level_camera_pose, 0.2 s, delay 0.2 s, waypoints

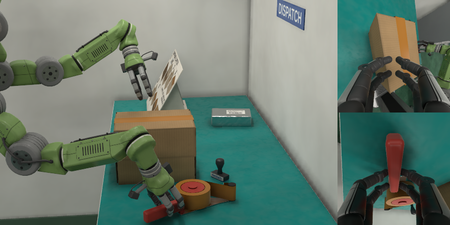R -13 729 1289, 32 91 28, -58 -4 81, 21, tips 18 -17 146, 18 20 147, -18 19 147, -18 -18 147. L -99 510 1699, 29 78 -55, -13 -54 -83, 7, tips 18 11 147, 18 -11 147, -18 -12 146, -18 12 146. Base. Camera 765, -1 32 95, 100 2 0
R497682572532591528442496581021t500500500i500500500m500500500r500500500 L475628675529578445487446417007t500500500i500500500m500500500r500500500 B500500500

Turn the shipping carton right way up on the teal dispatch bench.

R494671570531591527442496581059t500480500i500519500m500518500r500480500 L475628675529578445488446417006i500499500m500500501 B500501500
